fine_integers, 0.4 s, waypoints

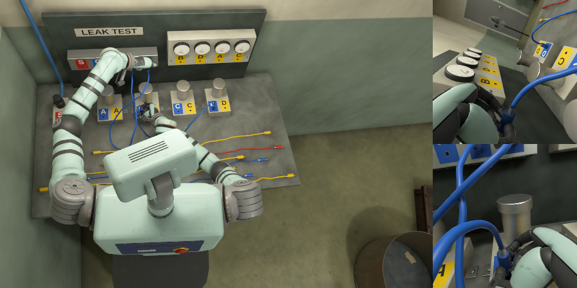R 526 100 52, 20 76 -62, 96 -28 -4, 0, tips 16 28 89, 17 49 91, 4 26 70. L 645 61 205, 43 -13 -89, -15 96 -22, 0, tips 15 -27 90, 15 -49 92, 5 -28 67. Base. Camera -205 -12 1340, 40 -15 -90, -6 -99 14
52581,10021,5242,-19534,-14267,-9081,0,1639,2784,8906,1677,4914,9134,435,2607,6985,64469,6074,20519,-2741,26823,-2504,0,1510,-2718,8962,1545,-4874,9155,464,-2796,6700,0,0,0

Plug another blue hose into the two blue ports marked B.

52632,9968,5549,-19576,-14245,-9025,0,1578,3571,8559,1735,4026,8603,479,2793,7349,64623,6103,20422,-2757,26849,-2509,0,1603,-3790,8546,1726,-3793,8527,455,-2827,6672,-2,15,3
